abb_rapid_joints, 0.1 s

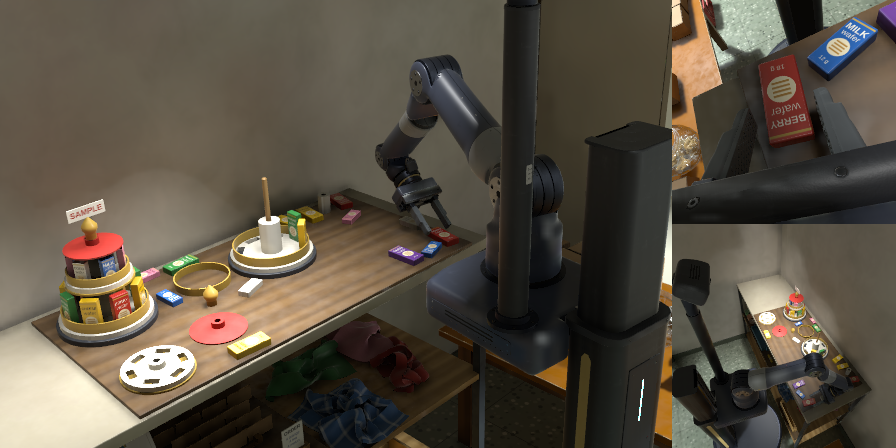R joints 12 74 58 -7 101 -7, 443 -111 36, -80 5 -60, 6 100 1, 50. Torso joints 588. Base. Camera -925 1080 890, 76 -50 -42, -57 -82 -6
MoveAbsJ [12.3,73.5,57.7,-7.2,101.4,-7.2], vmax, fine, tool0;
g_MoveTo 50.2;
Set_torso [587.8];
Set_base [0.0,0.0,0.0];

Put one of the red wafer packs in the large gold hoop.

MoveAbsJ [12.2,74.5,57.4,-7.2,100.7,-7.1], vmax, fine, tool0;
Set_base [0.0,-0.2,0.0];
